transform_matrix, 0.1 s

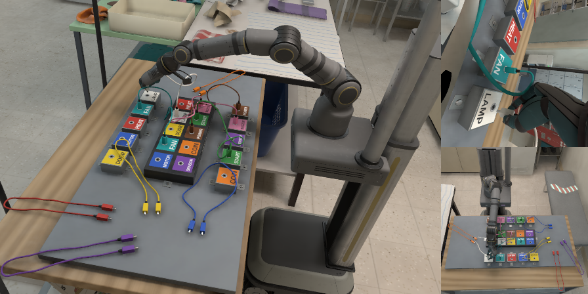R 712 13 95, 37 -57 -74, 74 66 -14, 2, tips 13 28 104, 15 48 106, 5 38 53. Base. Camera 346 1114 780, 6 -77 -63, -99 -15 9
matrix: -0.568 0.736 0.369 0.712 0.490 0.663 -0.566 0.013 -0.661 -0.140 -0.737 0.095; gripper: 0.002; thumb: 0.013 0.028 0.104; index: 0.015 0.048 0.106; middle: 0.005 0.038 0.053
base: 0.000 0.000 0.000

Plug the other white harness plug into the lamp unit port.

matrix: -0.538 0.740 0.404 0.711 0.552 0.671 -0.495 0.011 -0.637 -0.044 -0.770 0.091; gripper: 0.000; thumb: 0.015 0.040 0.101; index: 0.016 0.034 0.100
